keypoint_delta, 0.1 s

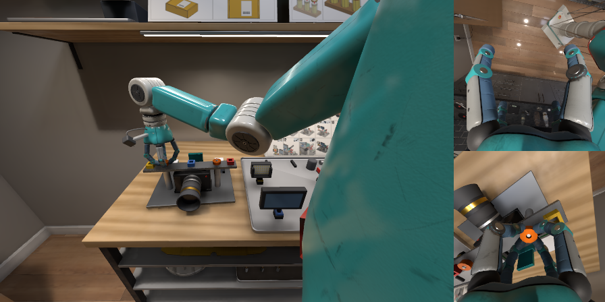R -203 263 417, 0 100 -2, -31 2 95, 20, tips 0 -18 121, 17 0 120, 0 16 120, -17 0 120. L -447 -241 -297, 0 100 0, 57 0 82, 126, tips 0 73 123, 73 0 123, 0 -73 123, -73 0 123. Base. Head -55 28. Camera 386, 0 47 88, 100 0 0

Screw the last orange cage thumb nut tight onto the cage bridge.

R502500499481501516516500490t500513493i482500490m500481488r519500489 L500500501 B500500500
